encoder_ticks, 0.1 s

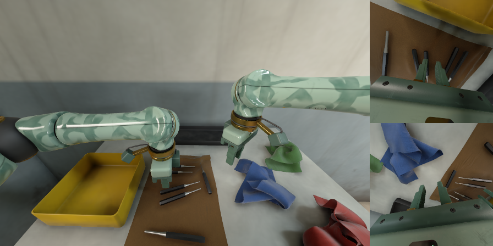R joints 131 37 -104 108 142 -104 60, 496 -152 953, 0 0 -100, -65 76 0, 31. L joints 110 24 -90 110 130 -110 34, 464 60 885, 0 0 -100, 100 5 0, 20. Torso joints 190. Base. Head 0 32. Camera 226 0 1244, 85 0 -52, 0 -100 0
3535,2471,868,3278,3659,869,2732,31,3301,2325,1024,3299,3526,793,2440,20,190,0,0,2048,2048,2407

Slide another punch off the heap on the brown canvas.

3535,2471,868,3278,3659,869,2732,31,3301,2325,1022,3300,3525,795,2446,20,190,0,0,2048,2046,2407
